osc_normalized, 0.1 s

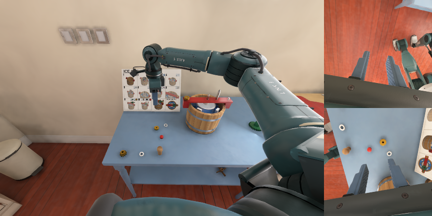R 547 -181 241, 0 1 -100, 97 -23 0, 40. L 387 331 331, 0 0 -100, -44 -90 0, 34. Base. Head -23 39. Camera 108 -34 562, 72 -30 -63, -39 -92 0

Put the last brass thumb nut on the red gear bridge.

[0.006, -0.002, -0.075, 0.000, 0.000, 0.111, 0.16, 0.000, 0.000, 0.000, 0.000, 0.000, 0.000, 0.38, 0.000, 0.000, 0.000, 0.000, 0.000]
